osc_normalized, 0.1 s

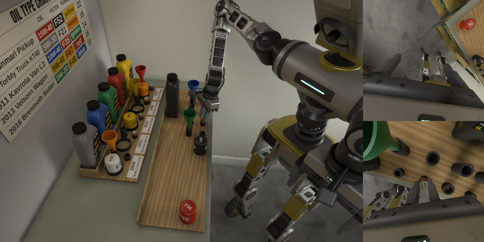R 191 -370 56, 17 -1 -99, -10 -100 -1, 21. L 333 216 354, 0 0 -100, 0 -100 0, 110. Base. Camera 690 278 812, -36 -62 -69, -86 50 0

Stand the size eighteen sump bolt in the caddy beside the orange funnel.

[0.000, 0.000, 0.000, 0.001, 0.005, 0.042, 0.99, 0.000, 0.000, 0.000, 0.000, 0.000, 0.000, -1.00, 0.000, 0.000, 0.000]
